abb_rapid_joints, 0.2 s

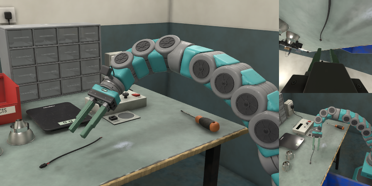R joints -13 12 2 12 54 33 81, 550 376 833, -24 79 -56, -90 -39 -17, 28. Torso joints 207. Camera -106 657 1154, 77 -56 -30, -59 -81 0
MoveAbsJ [-13.1,11.7,1.8,11.8,53.7,33.1,81.2], vmax, fine, tool0;
g_MoveTo 28.1;
Set_torso [207.4];

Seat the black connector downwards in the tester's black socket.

MoveAbsJ [-16.8,13.0,2.5,12.3,57.5,31.6,83.4], vmax, fine, tool0;
